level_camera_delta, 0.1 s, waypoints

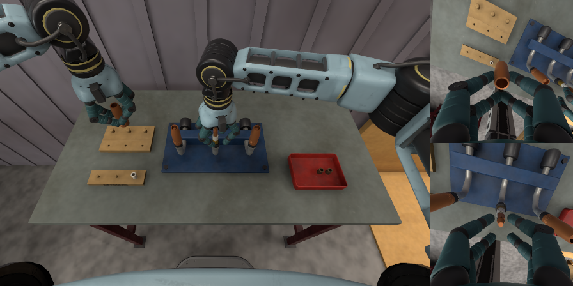R 7 450 314, 0 100 0, 98 0 22, 19, tips 19 -18 131, 19 17 131, -19 18 131, -19 -18 131. L -226 369 314, 0 100 0, 92 0 38, 16, tips 18 16 130, 19 -16 130, -19 -5 126, -19 5 126. Base. Head 0 57. Camera 632, 0 84 55, 100 0 0

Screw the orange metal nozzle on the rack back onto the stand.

R514500514500372500499t500501500i500500500m500499500r500500500 L500500499500500500486t500471485i500543466m500528478r500471477 B500500500 E504499
